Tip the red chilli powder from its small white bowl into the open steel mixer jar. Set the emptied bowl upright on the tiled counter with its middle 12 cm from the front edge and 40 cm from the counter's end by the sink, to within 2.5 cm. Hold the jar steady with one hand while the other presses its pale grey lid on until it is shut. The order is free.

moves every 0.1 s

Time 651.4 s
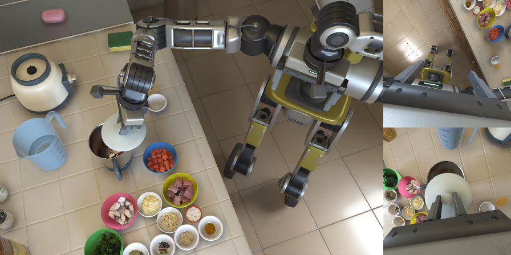C562 R452717362467594492475500597025e472700431 L560668356500600500411500545110e630630346

hold
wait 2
R494501498500500499500
R487502496501500497500
R480504495502500494500
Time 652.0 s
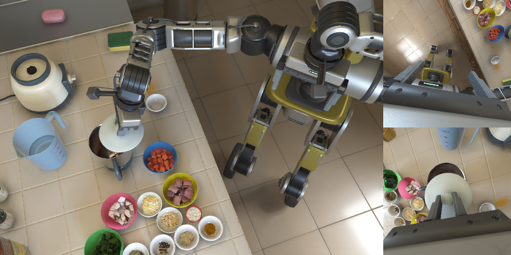C562 R450718362469595492475500597025e471700429 L560668356500600500411500545110e630630346

R477505494502500493500
R481507495501500494500
R487509496501500496500
R493509498
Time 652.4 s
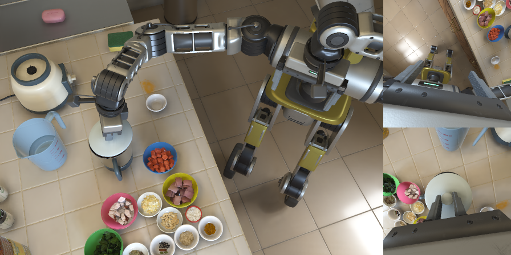C562 R442721360478597495475500597025e471700424 L560668356500600500411500545110e630630346

R498507499
R500503500
R499501500
R496500499
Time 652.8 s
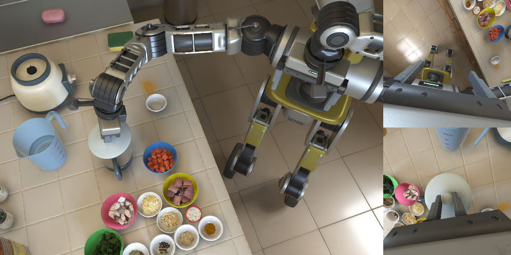C562 R441723359478597495475500597025e471701425 L560668356500600500411500545110e630630346

R494501498
R496501498499500503500
R498502499498500506500
R499503500497500508500
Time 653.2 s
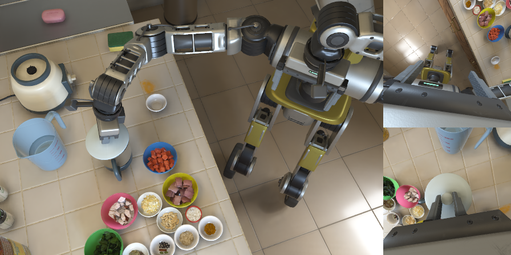C562 R439723359474596494475500597025e472701425 L560668356500600500411500545110e630630346

R500504500498500508500
R500503500499500505500
R500501500
hold
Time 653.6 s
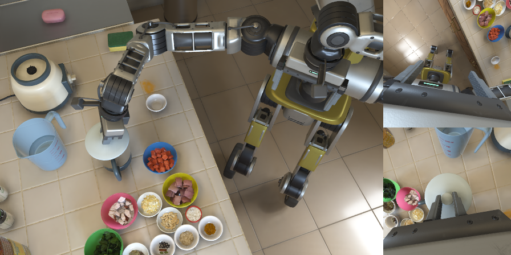C562 R440724359467594492475500597025e472701428 L560668356500600500411500545110e630630346

hold
hold
hold
R500501500500500500512
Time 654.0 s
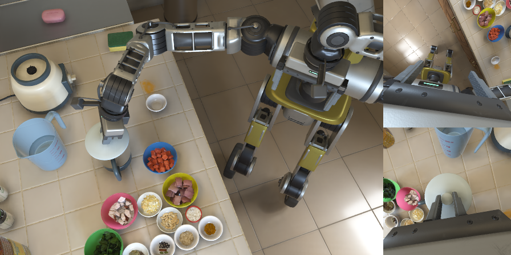C562 R440724359467594492475500597025e472701428 L560668356500600500411500545110e630630346

hold
hold
hold
R500494500
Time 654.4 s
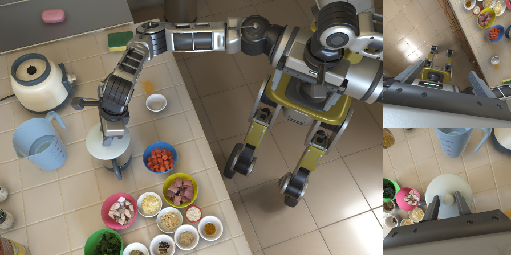C562 R440724359467594492475500597037e472702428 L560668356500600500411500545110e630630346

R501485500500500501500
R507480495499501504500
R517480485499503508500
R524486476499505512500e500494478
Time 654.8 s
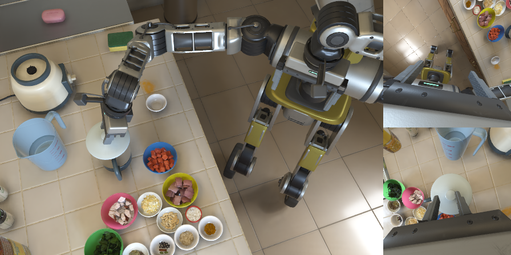C562 R443717356462592491477499597037e471700424 L560668356500600500411500545110e630630346

R528495471499506515500e501491477
R529502470499507516500e502490474
R530504469498507516500e504487470 Le501497500
R528506471498506516500e506486469 Le501499501
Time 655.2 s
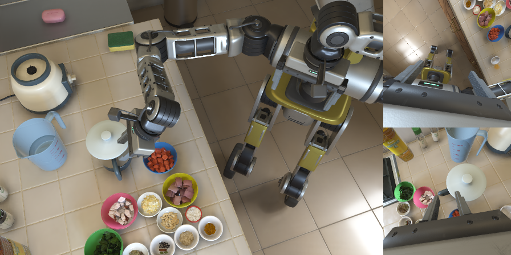C562 R455717344441581495487497599037e473696413 L560668356500600500411500545110e630630346

R523509474498506516500e508487469
R516514480498506516500e509490471
R508520486499507516500e508492477
R501527492499507515500e507498481
